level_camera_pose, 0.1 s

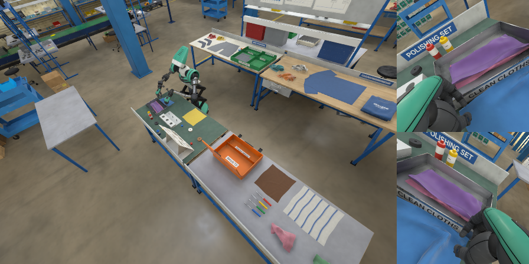R -784 1601 2040, 12 98 -13, -72 0 -69, 5, tips 16 35 124, 16 66 125, 7 43 69, -10 41 60, -21 40 55. L -656 1601 1889, -12 98 14, 77 0 63, 3, tips 15 -35 123, 16 -62 124, 7 -43 69, -10 -41 60, -22 -40 54. Base. Camera 1656, -9 78 62, 99 12 0
R304900760512598487428500431005t500500500i500500500m500500500r500500500l500500500 L336900722488598514577500563003t500500500i500500500m500500500r500500500l500500500 B500500500

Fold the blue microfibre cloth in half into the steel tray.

R304900760512598487428500431021t499487500i499506500m500500505r500499505l501499504 L336900722488598514577500563021t500513501i498490502m500500505r500501506l501501505
